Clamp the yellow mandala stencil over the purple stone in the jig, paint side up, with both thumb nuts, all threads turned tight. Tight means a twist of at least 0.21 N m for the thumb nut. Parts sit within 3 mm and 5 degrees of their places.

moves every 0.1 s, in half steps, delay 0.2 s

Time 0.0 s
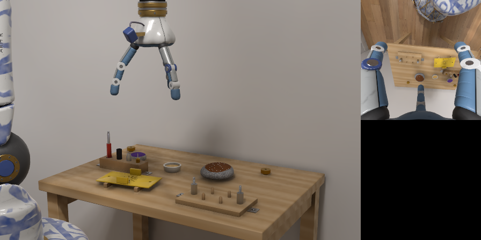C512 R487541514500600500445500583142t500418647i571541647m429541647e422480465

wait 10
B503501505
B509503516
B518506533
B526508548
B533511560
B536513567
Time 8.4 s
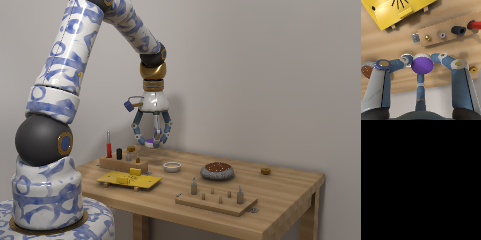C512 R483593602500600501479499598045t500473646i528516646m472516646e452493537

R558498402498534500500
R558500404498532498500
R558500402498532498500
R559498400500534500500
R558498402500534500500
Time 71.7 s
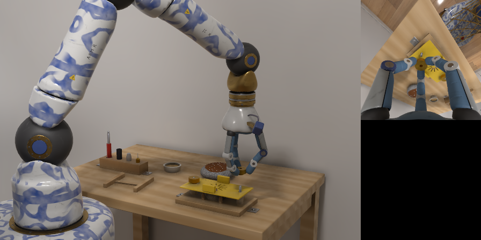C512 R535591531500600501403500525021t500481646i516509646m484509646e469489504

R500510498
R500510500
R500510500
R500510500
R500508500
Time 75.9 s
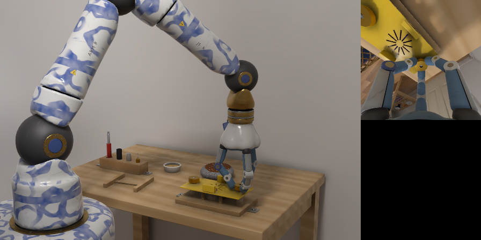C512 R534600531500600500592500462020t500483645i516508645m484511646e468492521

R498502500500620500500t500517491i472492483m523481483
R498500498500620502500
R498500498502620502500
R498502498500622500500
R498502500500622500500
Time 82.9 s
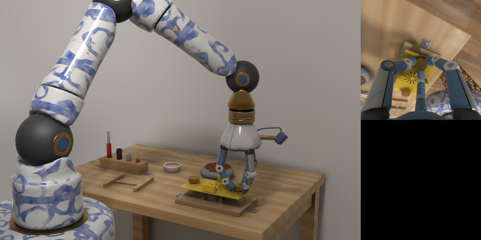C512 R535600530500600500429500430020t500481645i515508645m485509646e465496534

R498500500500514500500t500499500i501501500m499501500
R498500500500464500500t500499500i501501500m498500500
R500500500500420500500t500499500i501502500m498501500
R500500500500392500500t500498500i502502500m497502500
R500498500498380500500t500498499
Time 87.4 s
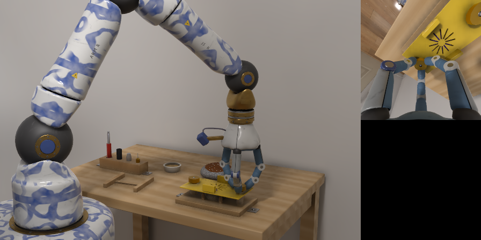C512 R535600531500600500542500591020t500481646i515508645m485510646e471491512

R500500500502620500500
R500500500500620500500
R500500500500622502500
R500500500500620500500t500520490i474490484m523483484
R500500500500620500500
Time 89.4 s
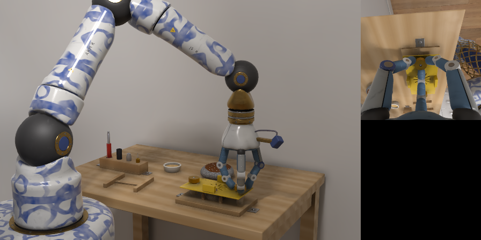C512 R535600530500600500411500455025t500479647i518509646m483511646e464497538

R500498500500380500500t500497499
R500498500500378500500
R502498500500380500500
R500498500500380500500t500499500i501501500m498500500
R500500500500380500500i502501500
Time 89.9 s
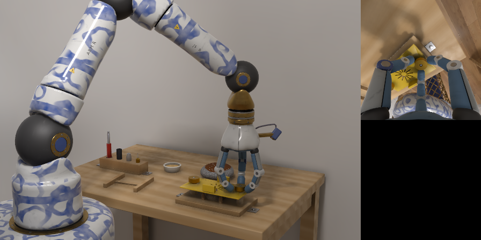C512 R534601530500600500488500401032t500476646i520512646m480512646e466494530

R500500500500378500500t500499501
R500498500500380500500i501501501
R500498500500380500500m499501501
R500500500500382500500
R500500500500380500500
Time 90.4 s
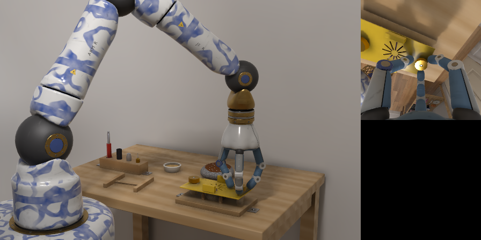C512 R535600531500600499582500443035t500474647i522513646m478512646e468492523

R500500500500380500500
R500500500500380500500
R500500500500380500500
R500498500500380500500
R500498500500380500500
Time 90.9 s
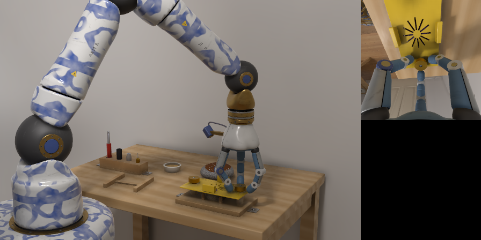C512 R535601531500600500588500547036t500474647i522513647m477513647e469491517

R500500500500378500500
R500500500500378500500
R500500498500380500500
R500500500500380500500
R500500500500380500500
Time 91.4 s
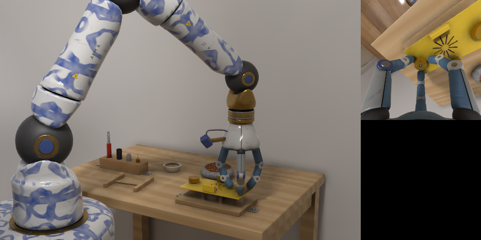C512 R535600531500600500499500600036t500474647i522513647m477513647e471491511

R500498500500378498500
R500498500500382498500t500503500i497498500m503498500
R500500500500404500500t500505500i495497500m505497500
R500500500500430500500t500505500i495497500
R500500500500460500500t500505500i495497500m505497500
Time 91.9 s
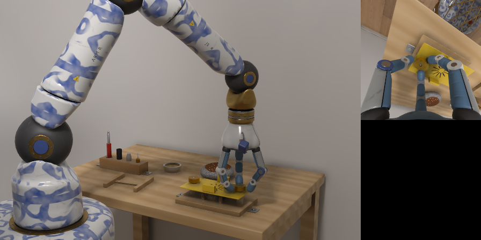C512 R535600531500600500412500548033t500476647i521513647m479513647e473491506

Ri498498500m503498500
Rt500508497i491494495m510494495
Rt500514493i482489489m517490489
R500500500500504500500t500518490i478487485m522487485
R500498500500524500500t500518490i477487485
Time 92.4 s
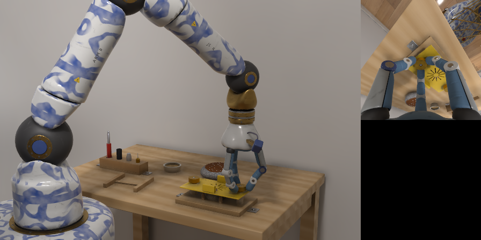C512 R535601531500600500403500525022t500480647i516510647m484509647e474491504

R500498498500552500500i477487485m521488486
R500498498500582500500t500518491
R498498500500606500500m522488486
R498498498500620500500t500515492i480487487m520490488
R498498498500620500500t500518491i478486485m522489486
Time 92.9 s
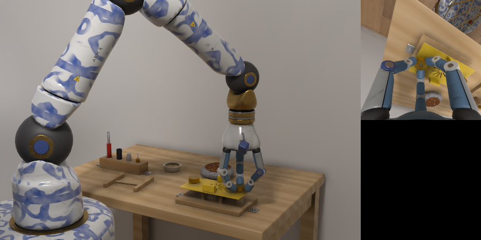C512 R535601531500600500423500564020t500481646i515510646m484508646e473491506

R498498498500620500500t500519490i476485484m524488485
R498498498502620500500
R498498498502620502500
R498498500500622502500
R498498500500622502500
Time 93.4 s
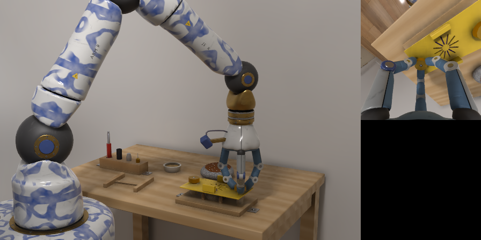C512 R535601530501600500521499598020t500482646i515510646m484509646e471491511

R498498500500620500500
R498498500500620500500
R498498500500620500500
R498498500500620500500
R498498500500622502500
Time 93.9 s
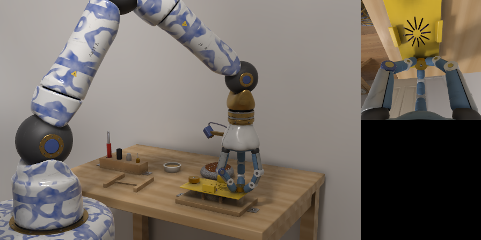C512 R535601530500600500597500526020t500482646i515510646m484509646e469491517

R498498500500620502500i476484483m524488484
R498498500500620500500
R498498500500620500500
R498498500500622500500
R500500502500620500500
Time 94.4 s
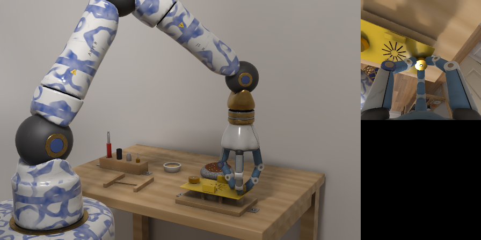C512 R535601530500600500567500426020t500482646i516510646m485509645e468492523

R500500500500620500500
R500498500500622500500
R500498500500622500500
R500500500500622500500
R500500500500616500500t500514493i480488488m518491490
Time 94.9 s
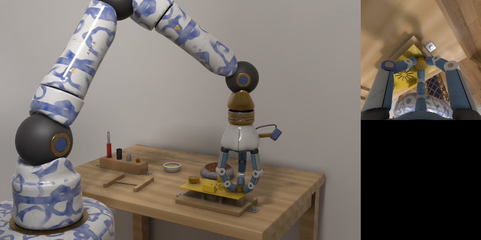C512 R534601531500600500466500406020t500482646i516509646m485509645e466494530

R500498500500598500500t500505498i493496497m506497497
R500498500500566500500t500499500i501500500m499500500
R500500500500514500500t500499500i501501500m499501500
R500500498500462500500t500499500i501501500m499501500
R500500498500420500500t500498500i501501500m498501500
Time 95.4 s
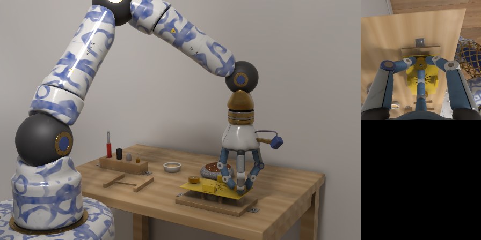C512 R535601531500600500408500461024t500479646i518510646m484510646e464498538

R500500500500394500500t500497500i503502500m497502500
R500498500500380500500
R500498500500380500500
R500498500500380500500t500499500i502501500m498501500
R500498500500380500500t500499500m498501500
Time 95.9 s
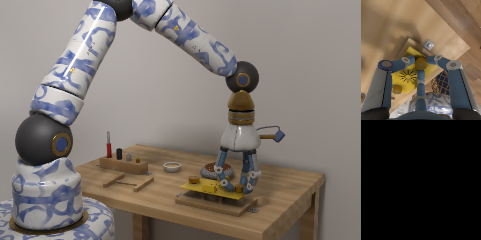C512 R535601531500600500467500406031t500476646i521512646m481512646e466495532

R500500500500378498500t500499500
R500500500500380498500t500499500
R500500500500380500500t500499500m499500500
R500500498500380500500
R500498498500378500500
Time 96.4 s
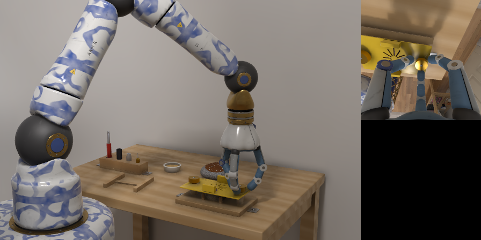C512 R534601531500600500568499427034t500475646i522513647m479513646e467492524

R500498500500378500500
R500500500500380500500
R500500500500378500500
R500498500500378500500
R500498500500380500500
